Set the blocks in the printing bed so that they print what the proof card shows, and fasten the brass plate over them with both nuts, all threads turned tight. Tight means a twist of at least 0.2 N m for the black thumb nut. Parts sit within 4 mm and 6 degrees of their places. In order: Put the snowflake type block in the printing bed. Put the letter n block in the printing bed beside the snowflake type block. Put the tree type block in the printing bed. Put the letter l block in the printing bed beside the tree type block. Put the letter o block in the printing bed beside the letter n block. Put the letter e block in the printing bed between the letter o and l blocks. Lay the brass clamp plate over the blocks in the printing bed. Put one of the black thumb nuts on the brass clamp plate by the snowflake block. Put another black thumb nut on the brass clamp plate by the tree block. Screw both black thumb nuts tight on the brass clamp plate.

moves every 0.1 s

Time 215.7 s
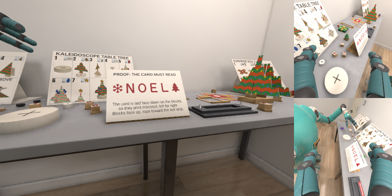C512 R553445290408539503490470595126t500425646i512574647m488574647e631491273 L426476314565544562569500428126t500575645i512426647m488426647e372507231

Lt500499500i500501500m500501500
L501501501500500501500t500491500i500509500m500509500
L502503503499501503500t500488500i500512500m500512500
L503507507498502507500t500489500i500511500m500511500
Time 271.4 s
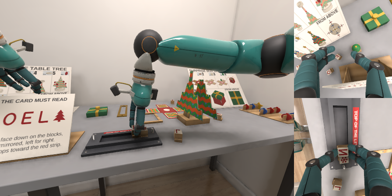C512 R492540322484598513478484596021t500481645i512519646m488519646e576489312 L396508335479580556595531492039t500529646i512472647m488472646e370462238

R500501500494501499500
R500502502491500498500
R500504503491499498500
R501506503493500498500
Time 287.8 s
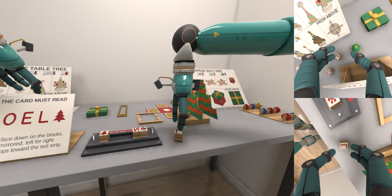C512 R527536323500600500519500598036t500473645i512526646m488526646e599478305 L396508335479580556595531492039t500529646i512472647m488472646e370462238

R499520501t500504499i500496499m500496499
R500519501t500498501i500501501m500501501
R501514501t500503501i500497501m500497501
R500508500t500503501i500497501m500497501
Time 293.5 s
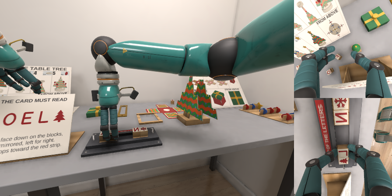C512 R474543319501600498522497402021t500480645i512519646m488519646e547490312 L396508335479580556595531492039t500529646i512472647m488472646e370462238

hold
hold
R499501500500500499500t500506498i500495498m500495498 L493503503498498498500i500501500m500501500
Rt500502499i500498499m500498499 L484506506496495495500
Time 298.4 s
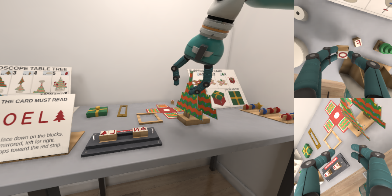C512 R533508334485583553582540460040t500471645i512528646m488528646e616465293 L368528324502599513586492550022t500519645i512481647m488480646e371469242

L522478538522508518500e499489496
L531480534520510516500t500491497i500508498m500506498e501494502
L540483528517512514500
L547483521513515511500t500492497
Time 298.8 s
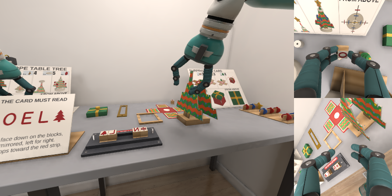C512 R533508334485583553582540460040t500471645i512528646m488528646e616465293 L383518340482588545594503533022t500519645i512480647m488480646e372466242

L553488514508517509500
L555490508505517508500
L557491504502518507500
L556493502499519507500
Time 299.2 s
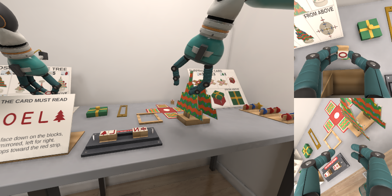C512 R533508334485583553582540460040t500471645i512528646m488528646e616465293 L404514344484583554599512510022t500519645i512481647m488480646e375466248

L556493502498520507500
L556493500496522507500
L556493499494524507500e519493525
Re501496499 L555495497493524507500
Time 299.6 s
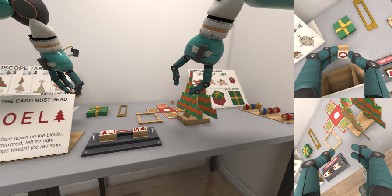C512 R533508334485583553582540460040t500471645i512528646m488528646e616464294 L432510344493585552593524473022t500519645i512481647m488480646e382465259

L554498494492525508500
L553503490490525509500
L552509486488525510500
L550513483487524511500
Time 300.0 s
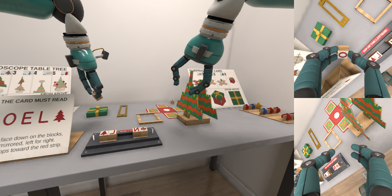C512 R533508334485583553582540460040t500471645i512528646m488528646e616464293 L452512340498591541575529441022t500519645i512481647m488480646e394463271

L547517480486523511500
L545522478484522511500
L542524477484521511500
L539524477484520510500
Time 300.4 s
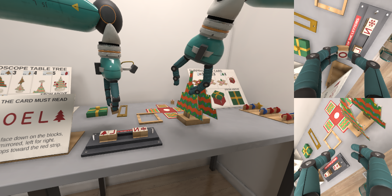C512 R533508334485583553582540460040t500471645i512528646m488528646e616464293 L474523329491598518542520412022t500519645i512481647m488480646e411465282

L534523478485518508500
L526518483488514506500
L518513488492510504500
L511508493495505502500
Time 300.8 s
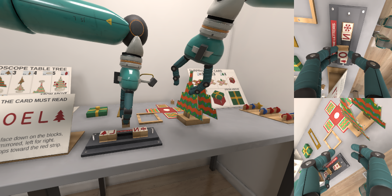C512 R533508334485583553582540460040t500471645i512528646m488528646e616464293 L484529323486599505524509403022t500519645i512481647m488480646e425468287

L505504496497502501500
L502501499499501500500
hold
L500500500
hold
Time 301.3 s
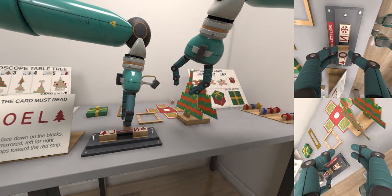C512 R533508334485583553582540460040t500471645i512528646m488528646e616464293 L485531322485599503522506403022t500519645i512481647m488480646e427469288

hold
L500504499502498499500
L500509498504497498500
L499511499
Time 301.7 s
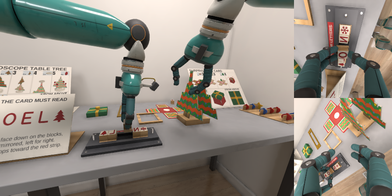C512 R533508334485583553582540460040t500471645i512528646m488528646e616464293 L485533321486599506524509403022t500519645i512481647m488480646e425470287

L500510500
L501509500
L500509500
L500508500
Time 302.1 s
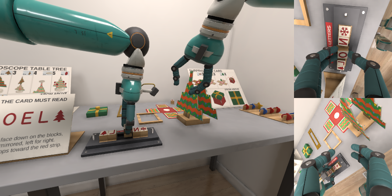C512 R533508334485583553582540460040t500471645i512528646m488528646e616464293 L485537321486599506525509404022t500519645i512481647m488480646e425472287

L500506500
L500503500
L500502499
hold
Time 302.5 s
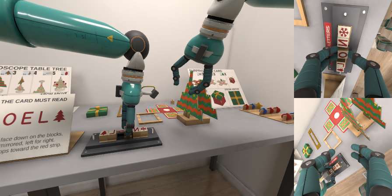C512 R533508334485583553582540460040t500471645i512528646m488528646e616464293 L485538321487599506525509404022t500519645i512481647m488480646e425473287

L500501499498500499500
L500502500494500499500
L500503502491500498500
L501504503491500498500
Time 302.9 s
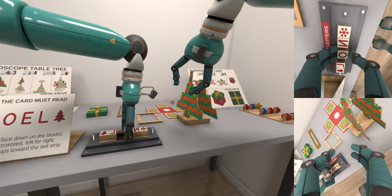C512 R533508334485583553582540460040t500471645i512528646m488528646e616464293 L485539321488599499525502403022t500519645i512480647m488480646e426475287

L501504502493500499500
R500500500 L502504502496500499500
L502503501
L501502501499500500500
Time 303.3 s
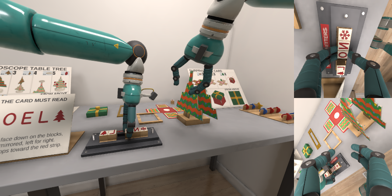C512 R533508334485583553582540460040t500471645i512528646m488528646e616464293 L486541322490599492525494403022t500519645i512480647m488480646e428476288

L501501500
L501501500
hold
L500501500
hold
Lt500494499i500507498m500505499
Lt500498500i500502500m500502500
Lt500501500i500499500m500499500
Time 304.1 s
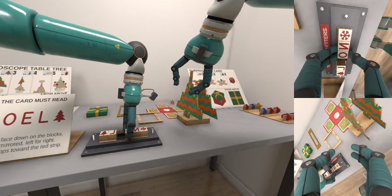C512 R533508334485583553582540460040t500471645i512528646m488528646e616464293 L486541322490599491525494403023t500520646i512480647m488479646e429476288

Lt500502500i500498500m500498500
Lt500503500i500496500m500496500
Lt500504500i500495500m500496500
Lt500508499i500490500m500494500
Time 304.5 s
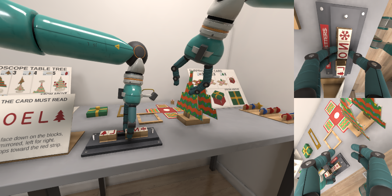C512 R533508334485583553582540460040t500471645i512528646m488528646e616464293 L486541322490599491525494403029t500523646i512478646m488476646e429476288

Li500490500m500496500
Lt500505500i500490501
Li500492501
L500500501
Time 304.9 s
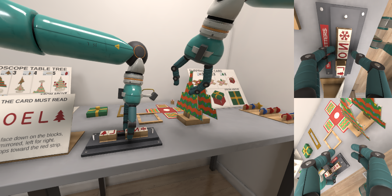C512 R533508334485583553582540460040t500471645i512528646m488528646e616464293 L486541322490599491525494403040t500529645i512471646m488472646e429476288

L500495501
L499487500501500500500i500496501
L496475499503500499500i500502500
L491465497505500498500i500504500
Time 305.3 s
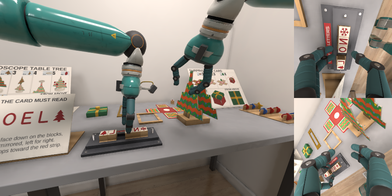C512 R533508334485583553582540460040t500471645i512528646m488528646e616464293 L485533322491599494525497403042t500529646i512468647m488472646e427473288

L480459495513499496500
L469458492520499493500i500503500
L461460490522499492500
L456463489521499494500
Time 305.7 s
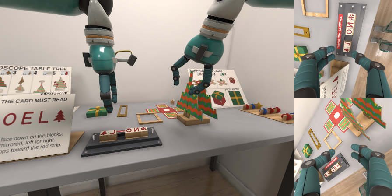C512 R533508334485583553582540460040t500471645i512528646m488528646e616464293 L474517319499598520526519405041t500529646i512471647m488472646e405463279

L451469488517498497500
L445475487513498500500
L443478487509497502500
L444479488508497504500e464485452
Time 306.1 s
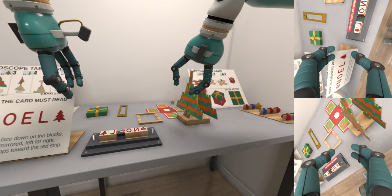C512 R533508334485583553582540460040t500471645i512528646m488528646e616464293 L448504314498591542530540414040t500529646i512472647m488472646e383457260

L447478489508497505500e470483452
L453477489509497504500e475486451
L464480491507498503500e482491460
L474485494505498503500e490492472
